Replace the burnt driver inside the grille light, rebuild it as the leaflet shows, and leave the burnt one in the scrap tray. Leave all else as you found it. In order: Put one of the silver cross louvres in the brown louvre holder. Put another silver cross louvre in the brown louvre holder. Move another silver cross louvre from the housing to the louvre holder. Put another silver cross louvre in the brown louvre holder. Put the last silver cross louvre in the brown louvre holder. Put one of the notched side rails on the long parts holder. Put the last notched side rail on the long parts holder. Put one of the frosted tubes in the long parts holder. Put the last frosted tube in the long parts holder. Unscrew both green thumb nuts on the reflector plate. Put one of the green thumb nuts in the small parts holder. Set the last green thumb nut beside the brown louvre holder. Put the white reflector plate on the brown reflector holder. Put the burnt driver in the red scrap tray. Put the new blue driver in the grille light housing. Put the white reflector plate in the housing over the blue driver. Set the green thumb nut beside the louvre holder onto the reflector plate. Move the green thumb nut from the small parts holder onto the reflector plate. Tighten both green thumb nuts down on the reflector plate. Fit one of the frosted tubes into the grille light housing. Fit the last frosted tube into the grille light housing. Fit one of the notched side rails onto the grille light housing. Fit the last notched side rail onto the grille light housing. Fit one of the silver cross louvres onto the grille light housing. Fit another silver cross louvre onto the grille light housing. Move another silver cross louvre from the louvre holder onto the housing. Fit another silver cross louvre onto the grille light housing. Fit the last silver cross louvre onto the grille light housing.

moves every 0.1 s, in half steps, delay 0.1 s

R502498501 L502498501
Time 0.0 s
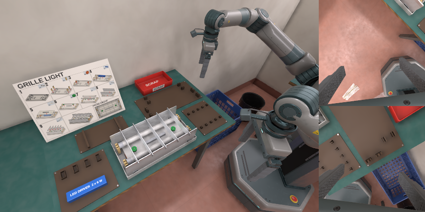C548 R564631445500600500513500599128e637577488 L578627311500600500513500599128e635575250

R502494501 L502494501
R502486501e495490497 L502486501e495488504
R502472499e495478497 L502472501e497474503
R502458501e495462497 L502458501e497460503
R502448501e496454495 L502446499e497452503
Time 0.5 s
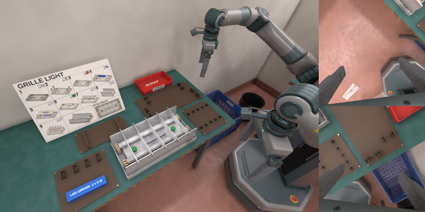C548 R564628445500600500513500599128e637573488 L578624311500600500513500599128e635571250

R502436501e496448493 L502434499e495446505
R502438499e496448495 L502436501e495446505
R502440501e496448495 L502440501e495446505
R502444501e497450497 L502446501e495448504
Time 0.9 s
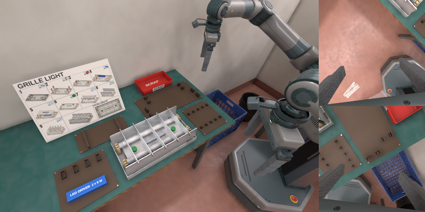C548 R564617445500600500513500599128e637563487 L578613311500600500513500599128e635562250

R502446501e495450497 L502446501e497448503
R502446501e495450497 L502446501e497448503
R502448501e495452497 L502446501e497448503
R502448501e495452497 L502446501e495450504
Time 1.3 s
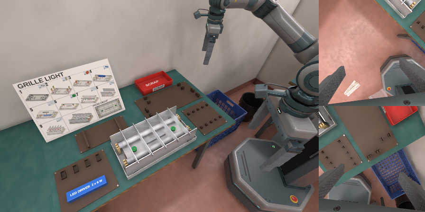C548 R564608445500600500513500599128e637554487 L578604311500600500513500599128e635552250

R502446501e495452497 L502444501e495448504
R502446501e495450497 L502444501e495448504
R502444501e496448495 L502444499e497446503
R502446501e496450495 L502446501e497448503
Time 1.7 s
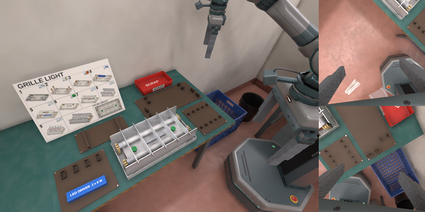C548 R564598445500600500513500599128e637544487 L578595311500600500513500599128e635543250

R502448499e495452495 L502448501e495450504
R502454499e496454499 L502454501e494452502
R502464499e494462500 L502464501e494458502
R502478501e496478499
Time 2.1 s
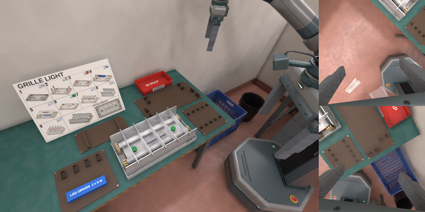C548 R564590445500600500513500599128e637535487 L578586311500600500513500599128e635534250

hold
L502496499
hold
R504496501
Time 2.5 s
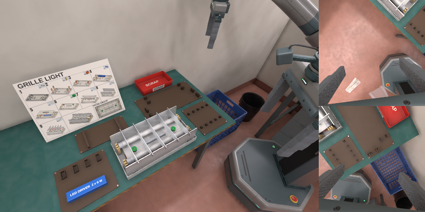C548 R564588445500600500513500599128e637534488 L578585311500600500513500599128e635533250

hold
hold
B501502499
B502506496
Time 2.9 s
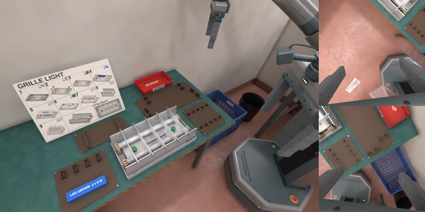C548 R564588445500600500513500599128e637534488 L578584311500600500513500599128e635533250

B505511493
B507516489
B510521486
B512526482
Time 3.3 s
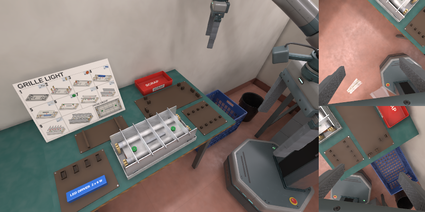C548 R563588445500600500516500599128e637534484 L573584310500600500516500599128e627533247

B515530479
B516535476
B518539474
B520543470
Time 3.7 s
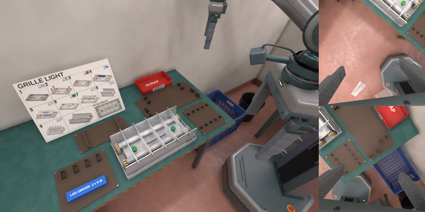C548 R560588443500600500522500597128e636534477 L561584308500600500522500597128e610533240

B523547468
B525551465
B526554463
B527557461
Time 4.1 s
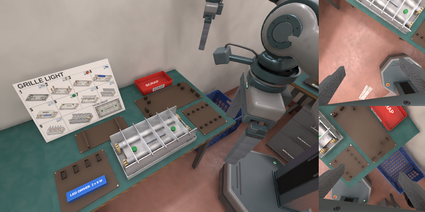C548 R554588440500600500532500595128e633534465 L542584305500600500532500595128e582533233

B529559460
B530561458
B531563456
B531564455
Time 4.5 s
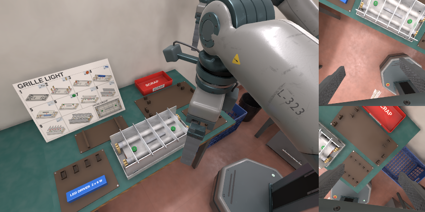C548 R547588437500600500544500590128e629534452 L518584305500600500544500590128e549533229

L503498500 B532565455
B533566455
B533567454
B533567454
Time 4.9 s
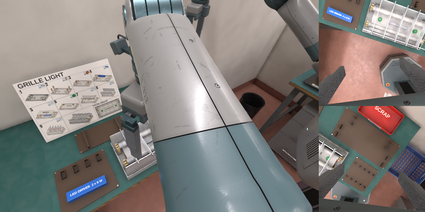C548 R539588435500600500556500583128e622534439 L492584308500600500555500583128e512533228

B533566454
B532565455
B531564456
B530562457
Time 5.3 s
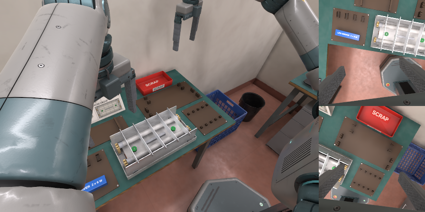C548 R530588434500600500567500575128e613534427 L466585315500600500566500575128e475533233

B530560458
B529558460
B527555462
B525552464
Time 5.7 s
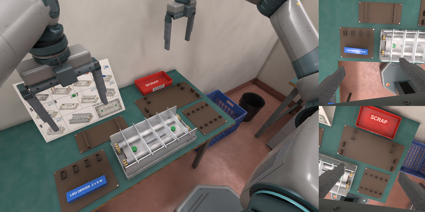C548 R522588434500600500575500566128e604534417 L444585324500600500575500566128e444533242

B523549466
B521546469
B520542472
B518537474
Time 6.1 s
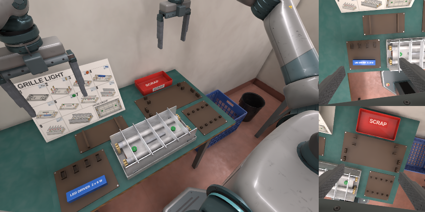C548 R516588435500600500582500558128e596534410 L428584333500600500581500558128e420533251

B516533477
B513529480
B511524484
B508519487
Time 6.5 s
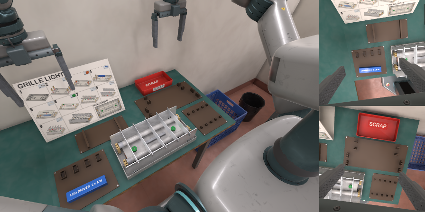C548 R512588436500600500585500552128e591534406 L417585341500600500585500552128e405533258

B506514491
B504509494
hold
hold
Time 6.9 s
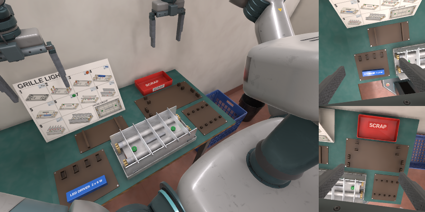C548 R511588436500600500587500550128e589534405 L413585343500600500586500550128e400533260

hold
hold
hold
hold
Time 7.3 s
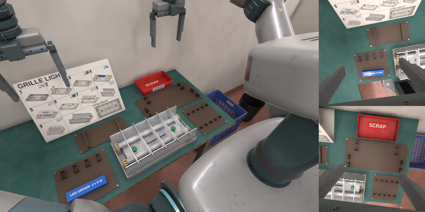C548 R511588436500600500587500550128e589534405 L414584343500600500586500550128e400533260

hold
hold
E500501
E506516
E515544
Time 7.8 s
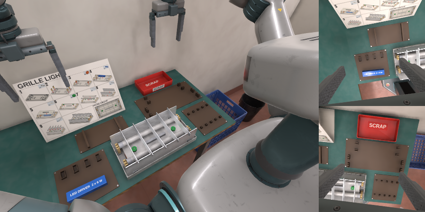C548 R511588436500600500587500550128e589534405 L413584343500600500586500550128e400533260

E524573
E529587
E527580
E518553
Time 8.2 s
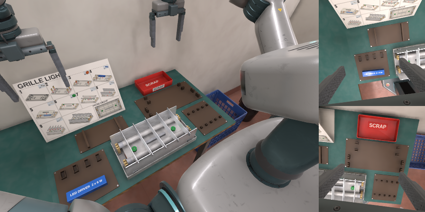C548 R511588436500600500587500550128e589534405 L413584343500600500586500550128e400533260

hold
hold
hold
hold
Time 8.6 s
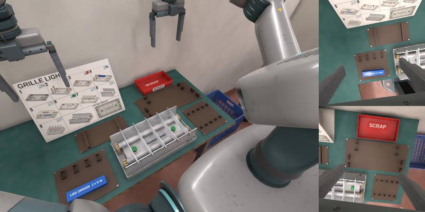C548 R511588436500600500587500550128e589534405 L413584343500600500586500550128e400533260

hold
hold
R505508491500500500492 L504510493
R507522481500500500468 L508526486
R512540463 L514548471
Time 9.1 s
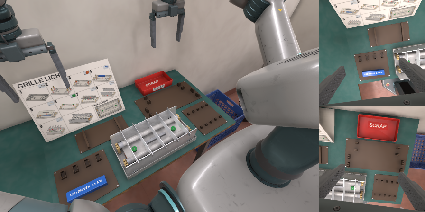C548 R511590435500600500587500550096e590535405 L414586342500600500586500550128e400534259

R515554446500500500466 L522564459
R521566429500498500500 L528580444
R523574416499498502463e542518508 L531588435e476542449
R527580411 L533596431e479546448
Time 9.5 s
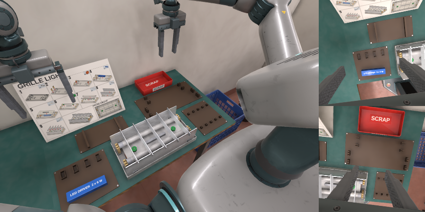C548 R514601424501600500586499551032e597537407 L418600334500600500586500550128e396541252

R526582408499498502490 L533600431e480550451
R529586408 L534602430e481554454
R527588407 L533602431
R526590408 L534600430
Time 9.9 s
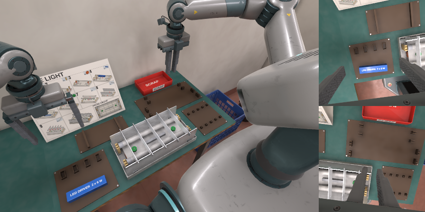C548 R518616408500600501586500551022e603540408 L423618322500600500586500550128e392550242

R526590408498498499500 L533596431
R528590410 L530590437
R528588410e488528512 L527580446
R528584409e482524510 L522564459
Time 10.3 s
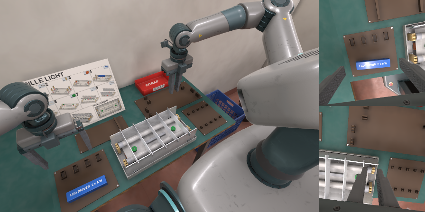C548 R523632392500600501585499552022e603545410 L428635311500600500586500550128e390560235

R528580410e478522510 L516546472
R525574417497498501500 L509524484
R521566429 L506510494
R515554446
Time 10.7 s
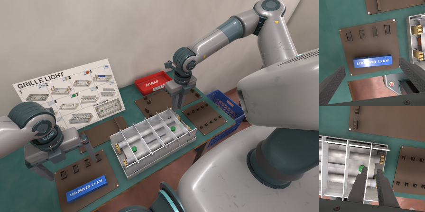C548 R527646378500600500585500553022e599550412 L430641307500600500586500550128e390563233

R512540463
R507522481
hold
hold
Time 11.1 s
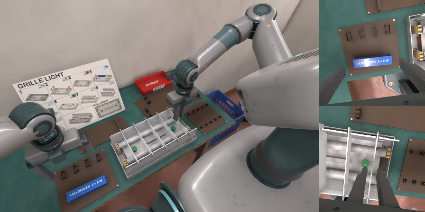C548 R528651373500600500585500553022e596553413 L430641307500600500586500550128e390563233

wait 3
R504498498
R505498499 L504496498
hold
hold
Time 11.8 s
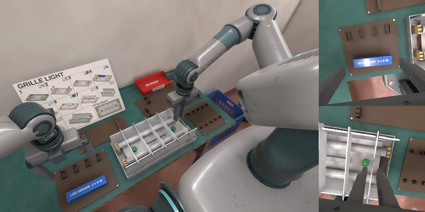C548 R528651373500600500585500553022e596553413 L430641307500600500586500550128e390563233

R503498499
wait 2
R503506499502500501500
R502516501
R503524499
R500530500e488516505
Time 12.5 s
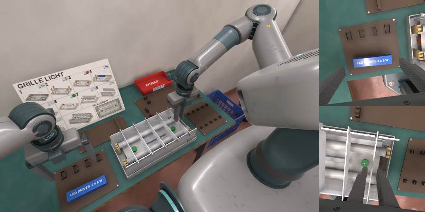C548 R528653373500600500585500553022e596554413 L430641307500600500586500550128e390563233

R501532498
R501530498
R503522499
R503514499
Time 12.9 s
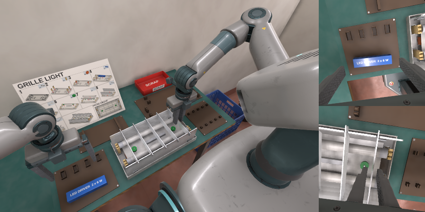C548 R528659373500600500585500553022e594557414 L430641307500600500586500550128e390563233

hold
hold
hold
R503498499500500500478
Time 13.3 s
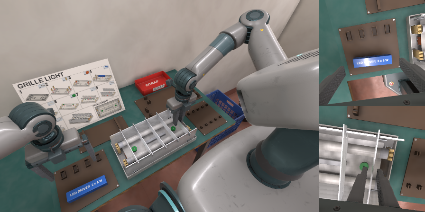C548 R528660373500600500585500553022e594558414 L430641307500600500586500550128e390563233

hold
hold
hold
R502490501
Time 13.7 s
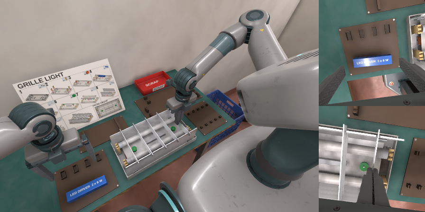C548 R528660373500600500585500553001e594558414 L430641307500600500586500550128e390563233

R503476499
R503460499
R503446499
R506446501
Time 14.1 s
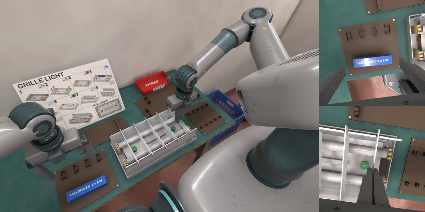C548 R528654373500600500585500553001e595554413 L430641307500600500586500550128e390563233

R513456505e524470491
R529474514
R548488528
R566500541
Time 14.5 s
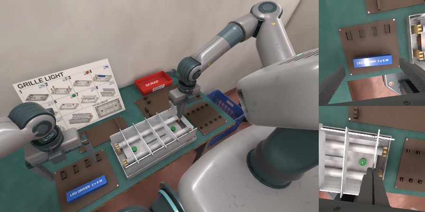C548 R532648376500600500585500553001e602551412 L430641307500600500586500550128e390563233

R584508551e611520493
R592518556
R596526558
R597532559
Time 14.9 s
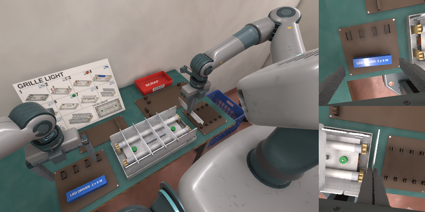C548 R547651385499600500585501553001e623556410 L430641307500600500586500550128e390563233

R597538559e616546473
R596542558
R596544558e607564463
R596544558e603568458
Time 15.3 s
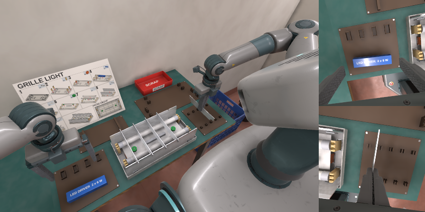C548 R564659396499600500585501553001e644565405 L430641307500600500586500550128e390563233

R598542558e600560452 Le501490505
R592540556
R583538549e572548456
R566532538e556542463
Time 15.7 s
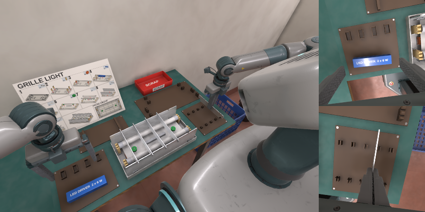C548 R581667407500600499585501553001e661575396 L430641307500600500586500550128e390562233

R547524527
R528514516
hold
hold
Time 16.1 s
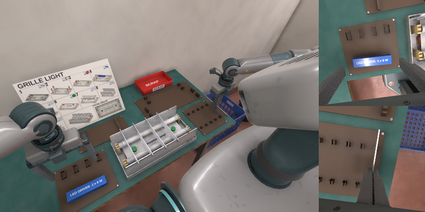C548 R586670410500600500585500553001e666579392 L430641307500600500586500550128e390562233

hold
R501498498
hold
hold
R499498497
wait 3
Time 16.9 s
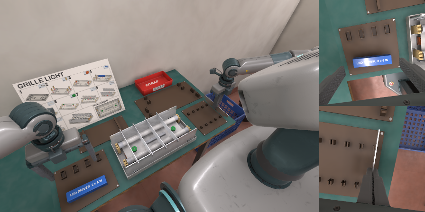C548 R586670410500600500585500553001e666579392 L430641307500600500586500550128e390562233

R499504497
R499510497
R501518498
R501522498
R501524498
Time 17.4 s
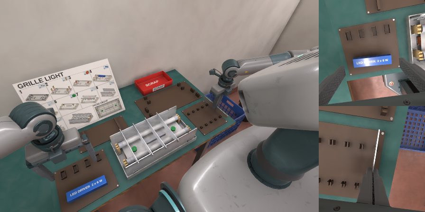C548 R586672409500600500585500553001e666580393 L430641307500600500586500550128e390562233

R501522498
R499518497
R499510497502498501521
R499504497
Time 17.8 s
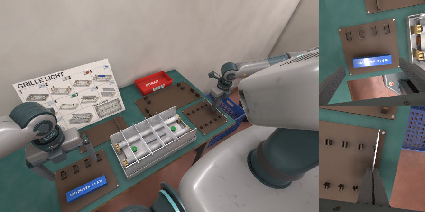C548 R586676410500600500585500553001e665581393 L430641307500600500586500550128e390562233

R501500498500500500500 L501498498
hold
hold
R501486498
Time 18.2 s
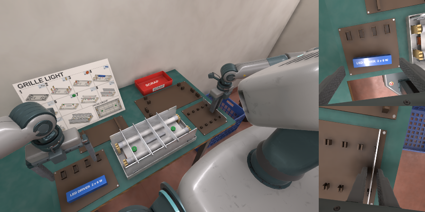C548 R586676409500600500585500553022e665581393 L430641307500600500586500550128e390562233

R501472498
R501456498
R499448497
R492448493
